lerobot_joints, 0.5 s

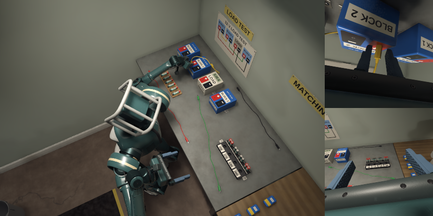R joints 85 52 -13 133 -87 89 30, 336 -155 469, 71 64 -31, 70 -70 15, 110. L joints -51 26 83 120 -134 72 -159, 121 697 105, 35 63 -69, -87 49 1, 30. Torso joints 374. Base. Camera 445 -419 1471, -25 44 -87, 93 35 -9
{"right_j1.pos": 85.1, "right_j2.pos": 51.9, "right_j3.pos": -13.1, "right_j4.pos": 133.2, "right_j5.pos": -87.0, "right_j6.pos": 89.1, "right_j7.pos": 29.8, "right_grip.pos": 100, "left_j1.pos": -51.2, "left_j2.pos": 25.9, "left_j3.pos": 82.6, "left_j4.pos": 120.1, "left_j5.pos": -133.9, "left_j6.pos": 72.2, "left_j7.pos": -158.9, "left_grip.pos": 27, "t1.pos": 373.7, "forward.pos": 0.0, "left.pos": 0.0, "turn_left.pos": 0.0}

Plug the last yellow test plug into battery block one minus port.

{"right_j1.pos": 85.1, "right_j2.pos": 51.8, "right_j3.pos": -13.2, "right_j4.pos": 133.1, "right_j5.pos": -87.0, "right_j6.pos": 89.1, "right_j7.pos": 29.8, "right_grip.pos": 100, "left_j1.pos": -51.8, "left_j2.pos": 25.2, "left_j3.pos": 91.5, "left_j4.pos": 128.7, "left_j5.pos": -125.0, "left_j6.pos": 81.5, "left_j7.pos": -152.4, "left_grip.pos": 27, "t1.pos": 373.5, "forward.pos": -0.2, "left.pos": 0.0, "turn_left.pos": 0.0}
